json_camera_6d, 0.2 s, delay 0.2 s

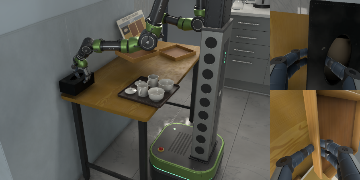R 106 -310 2039, -43 90 11, -69 -25 -68, 3, tips 0 -10 144, 12 11 146, -12 11 146. L -320 -65 1678, 3 88 48, -88 -20 42, 26, tips 0 21 144, 12 -22 146, -12 -21 146. Base. Camera 826, -3 -88 -48
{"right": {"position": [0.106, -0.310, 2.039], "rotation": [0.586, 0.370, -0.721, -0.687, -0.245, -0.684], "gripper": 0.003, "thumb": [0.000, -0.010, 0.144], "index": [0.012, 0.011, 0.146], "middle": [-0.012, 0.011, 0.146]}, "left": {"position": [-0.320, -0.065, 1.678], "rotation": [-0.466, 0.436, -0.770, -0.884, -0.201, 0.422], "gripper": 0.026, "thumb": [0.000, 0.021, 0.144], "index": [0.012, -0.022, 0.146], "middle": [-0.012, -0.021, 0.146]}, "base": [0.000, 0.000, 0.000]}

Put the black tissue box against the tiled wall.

{"right": {"position": [0.084, -0.277, 2.016], "rotation": [0.279, 0.448, -0.850, -0.808, -0.369, -0.459], "gripper": 0.000, "thumb": [0.000, 0.008, 0.137], "index": [0.012, -0.013, 0.132], "middle": [-0.012, -0.012, 0.134]}, "left": {"position": [-0.320, -0.066, 1.678], "rotation": [-0.469, 0.435, -0.769, -0.883, -0.207, 0.421], "gripper": 0.011, "thumb": [0.000, 0.015, 0.143], "index": [0.012, -0.016, 0.145], "middle": [-0.012, -0.016, 0.145]}, "base": [0.000, 0.000, 0.000]}
